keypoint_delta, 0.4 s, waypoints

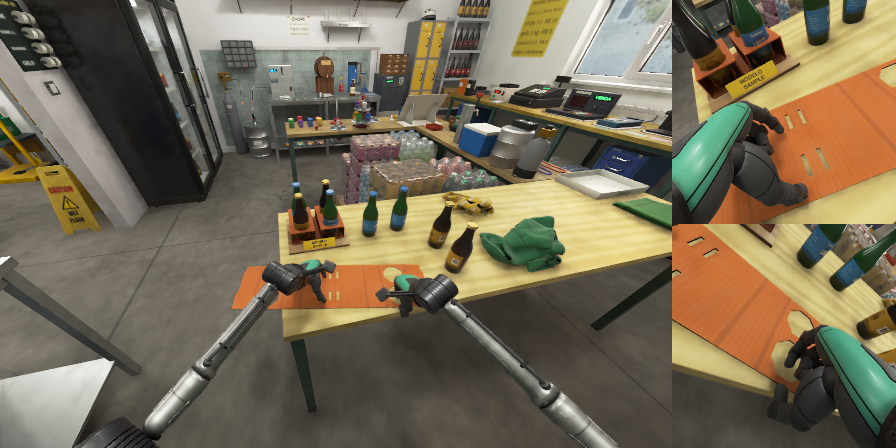R 185 579 371, 0 100 -1, -2 1 100, 13, tips 17 27 106, 18 66 107, 7 44 74, -10 40 66, -21 39 59. L -37 561 418, 35 94 2, 3 2 -100, 49, tips 15 -3 124, 15 -90 125, 6 -44 74, -10 -40 66, -22 -39 60. Base. Camera 593, 0 61 79, 100 0 0

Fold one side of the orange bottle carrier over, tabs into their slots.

R501517503499500496499500505t500500500i500500500m500500499r500500499l500500500 L504521500500500496500500505t500500500i500500500m500500500r500500500l500500500 B500500500
